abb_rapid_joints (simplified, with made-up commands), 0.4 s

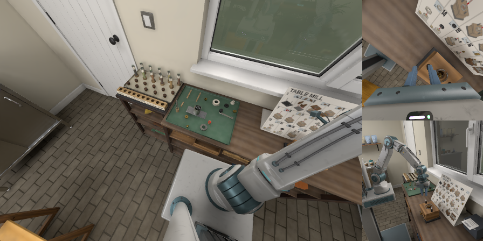R joints 36 31 -11 108 8 42 -95, 408 -339 159, -1 0 -100, 70 -72 0, 28. Torso joints 540. Base. Camera -14 174 755, 47 18 -87, 35 -94 0
MoveAbsJ [35.7,30.9,-10.7,107.9,7.6,42.0,-94.6], v10, fine, tool0;
g_MoveTo 28.1;
Set_torso [540.1];
Set_base [0.0,0.0,0.0];

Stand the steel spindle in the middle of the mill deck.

MoveAbsJ [21.4,23.4,-10.9,121.5,6.3,36.2,-82.9], v400, fine, tool0;
